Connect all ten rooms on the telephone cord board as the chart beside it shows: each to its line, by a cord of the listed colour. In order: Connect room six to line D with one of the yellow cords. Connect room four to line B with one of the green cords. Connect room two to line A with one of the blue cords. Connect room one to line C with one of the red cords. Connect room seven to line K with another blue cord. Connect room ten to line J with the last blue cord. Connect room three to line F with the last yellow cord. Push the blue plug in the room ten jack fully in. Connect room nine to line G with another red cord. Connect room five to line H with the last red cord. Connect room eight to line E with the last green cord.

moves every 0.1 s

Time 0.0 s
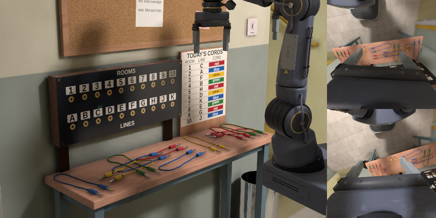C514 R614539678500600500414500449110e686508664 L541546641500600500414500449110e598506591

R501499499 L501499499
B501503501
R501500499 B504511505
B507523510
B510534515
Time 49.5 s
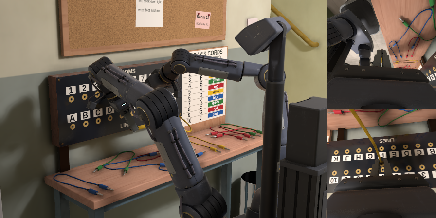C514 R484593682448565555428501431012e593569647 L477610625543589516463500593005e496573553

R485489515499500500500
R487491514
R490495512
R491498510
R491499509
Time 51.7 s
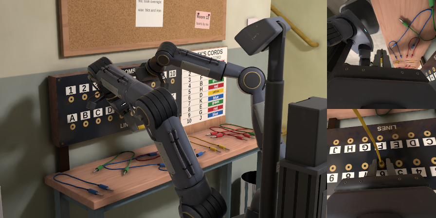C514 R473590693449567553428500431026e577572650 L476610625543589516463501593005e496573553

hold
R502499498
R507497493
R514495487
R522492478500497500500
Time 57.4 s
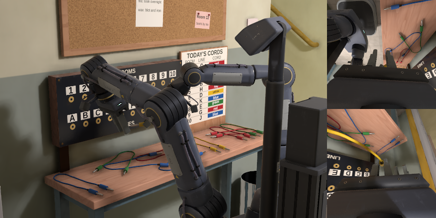C514 R485607631432574501500502400012e601568646 L468608612534591525438502579025e503572544

R503497505501518504500 L493507482497482502500
R503497505500518504500 L493508482497482502500
R503496506500517504500 L494508482498483503500
R502497506501517503500 L494507482498483503500
R501498507501516503500 L494507482498482502500
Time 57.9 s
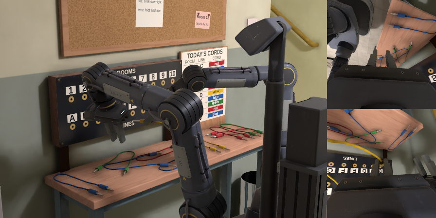C514 R485606634432569525468503405012e600567642 L464613602521593530415502553025e512571537

R499498509500516503500 L493508482497482502500
R498499511500516503500 L493507482497482502500
R496499513501515503500 L494507482498483502500
R492500515501513503500 L495506485498487502500
R488501520500513502500 L497504489498490502500
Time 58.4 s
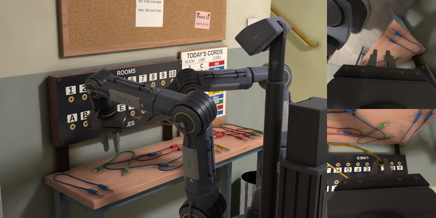C514 R483605641438565545442501419012e594567637 L460617593508595531403500524025e520571532

R481504525500512501500 L499501495499495501500
R475506530500510501500
R474509530500507501500
R477512527500506501500 L501499500500500500500
R483518519
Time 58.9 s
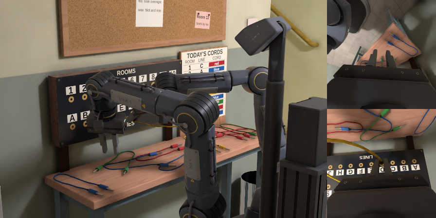C514 R470610656447565555428500430012e579570635 L459617592506595530402500519025e521572531

R489523513501501500500
R494521509
R497514504
R500507502
R501502501
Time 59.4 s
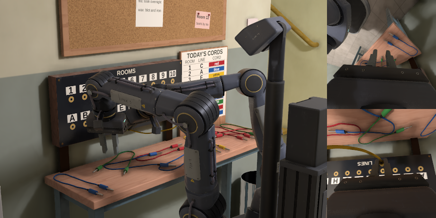C514 R466620660447564556428501431012e574571635 L459617592506595530402500519025e521572531

hold
hold
R501493501499500500500
R499487504498500499500
R493487510498500498500
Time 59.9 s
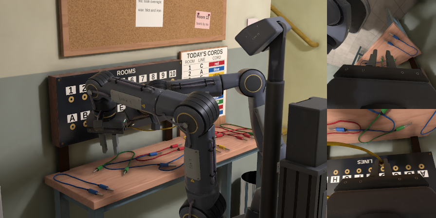C514 R465616662448566554428500431012e574571636 L459617592506595530402500519025e521572531

R487491515498500499500
R486495517499500500500
R487497515
R489498512 L502499500
R490499510
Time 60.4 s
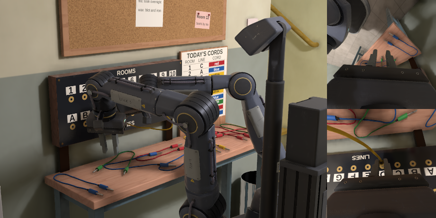C514 R457615669449567554428500431013e566575639 L459617591506595530402500519025e521572531

R491499511
R492499511
R491499511
R490499513
R491500512
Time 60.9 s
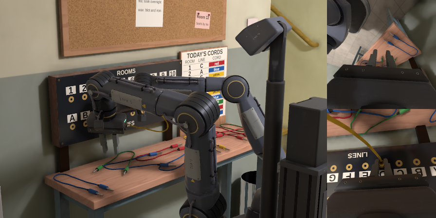C514 R453615673449568553428500431013e561578641 L460617591506595530402500519025e521572531

R492500511
R492500512
hold
hold
R497500505501500501500
R501499500500500500513
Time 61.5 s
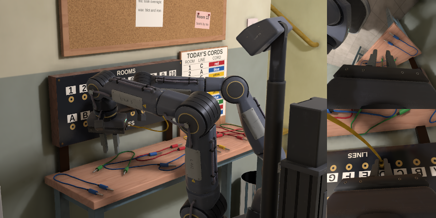C514 R453614673450569553428500431013e561578641 L460617591506595530402500519025e521572531

R502499499
hold
hold
hold
hold
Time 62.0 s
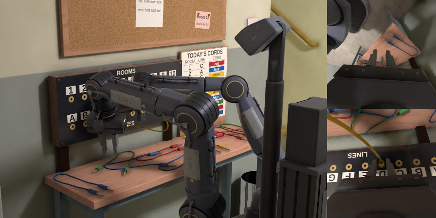C514 R453614673450569553428500431026e561578641 L459618592506595530402500519025e521572531

R503499498
R509497492
R516496485 L502500502
R526493475500499500500 L507504508500499500500
R533492468500498500500 L512508517
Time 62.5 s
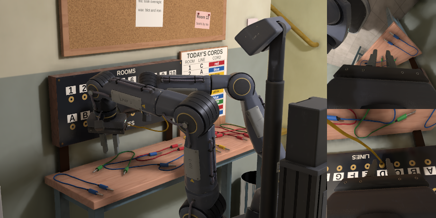C514 R459613667450569552428500430026e567574639 L460618593506595530402500519025e521572531

R537490465500494500500 L518513527499498500500
R538492465500490500500 L523517536499497500500
R537494468500487500500 L524519539499497501500
R535495470500484500507 L522519538499497501500
R532499476499482500500 L518518539499497500500
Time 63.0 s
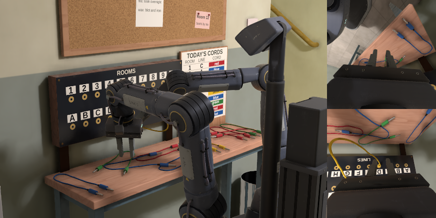C514 R479609648439568541444500417026e591568640 L472628612504596528401500514025e517572533

R529503482499481500500 L513517540499497500500
R524507489500482500500 L504515540499497500500
R522509492500481500500 L497513541499497500500
R520511498499481501500 L487511541500497500500
R519512502499481501500 L481510541500497501500
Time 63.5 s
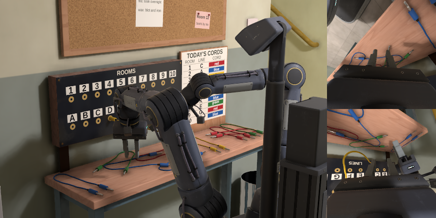C514 R492614642428567517477499403033e611569647 L472636634503596526400501508025e501572547

R518513505500481500500 L482508533
R517513507500481500500 L487505523500498500500
R517513508500481501500 L493502511
R517514510500481501500 L498500503
R516514510500481500500
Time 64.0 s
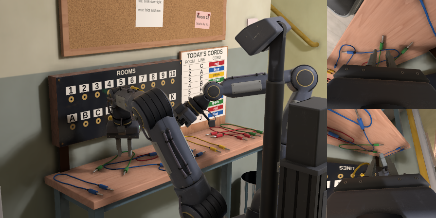C514 R501621647426567490512499401033e622571649 L466639645502597526400500505025e493574557

R514514511500481500500
R512513511500481501500
R510513512500480501500
R507512513500480501500
R503512514500481502500
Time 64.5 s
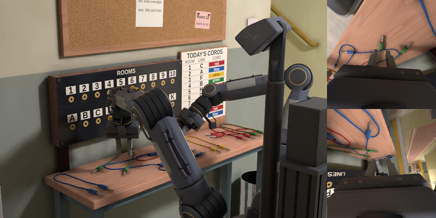C514 R507629654434566464546498411033e618571650 L466639645502597526400500505025e493574557

R500512516500481502500
R497512517501481501500
R496509514501484501500
R497506510500489500500
R499503504500495500500
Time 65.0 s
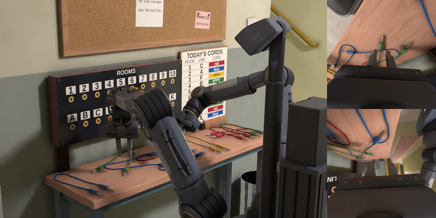C514 R506634662446564446571500429033e603571658 L466639645502597526400500505025e493574557

hold
R501499499
hold
L501502500
L500514498500502501500
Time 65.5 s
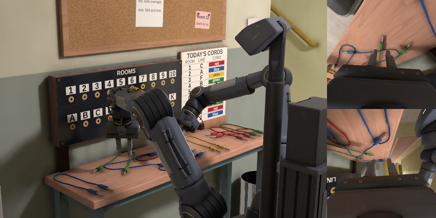C514 R506635662447564445572500430033e602571658 L466639645502597526400500505025e493574557

L500526495500504501500
L500530495500504500500
L500527496500503500500
L500521498
L500516499
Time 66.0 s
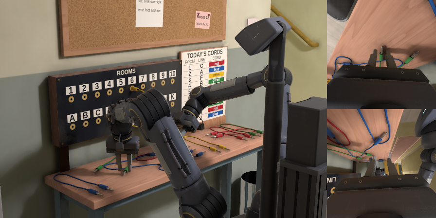C514 R506635662447564445572500430033e602571658 L466654644503597526401500511025e491575558

L500509499
hold
hold
L501499499500500500475
hold
hold
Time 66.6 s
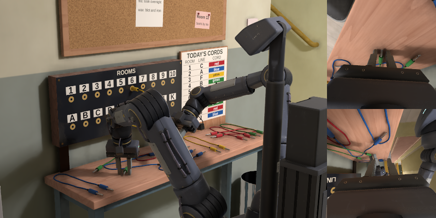C514 R506635662447564445572500430033e602571658 L466656643503597526401500511020e490576558

hold
hold
hold
R499500497 L501498500
R488505487e489499498 L501490500
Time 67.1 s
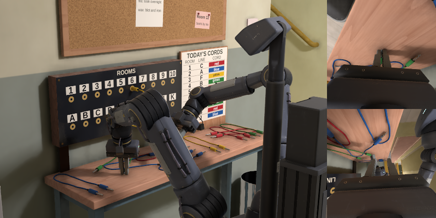C514 R505635661447564445572500430033e602571658 L466655643503597525401500511005e490576558

R477511476e481500498 L502483499500502500500
R472514471 L505482497500506500500
R474513473 L509485496500511500500
R484508484 L512489496500514500500
R495502494 L513492495500515500500
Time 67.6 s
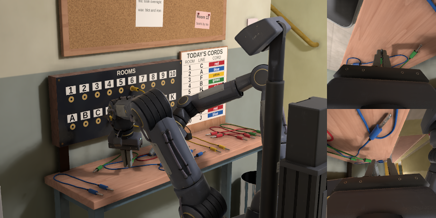C514 R493641649447565445572500430033e592572658 L470648642507597525404500528005e492575556

L513494495500516500500
L513495494500516500500
L513495494500516500500
L514495494500516500500
L513495494500516500500
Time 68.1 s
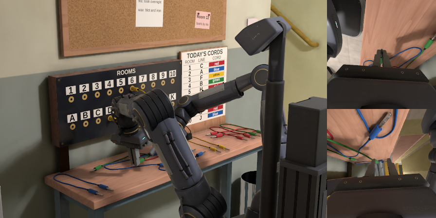C514 R493641649447564445572500430033e592572658 L476645639514597521417499556005e494574553

L513495494500516499500
L511496495500513499500
L507497496500509500500
L504498498
L502499499500501500500
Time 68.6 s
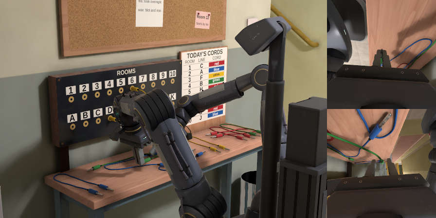C514 R493641649447564445572500430033e592572658 L480644637518597519428500570005e494574552

hold
hold
R494503493
R487506486
R484507482501500499500
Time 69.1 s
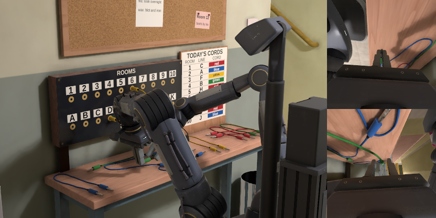C514 R489643646447565445572500430033e589572658 L480644637518597519428500570005e494574552

R486506484
R492504489
R498501497
hold
R501499500500500500467
hold
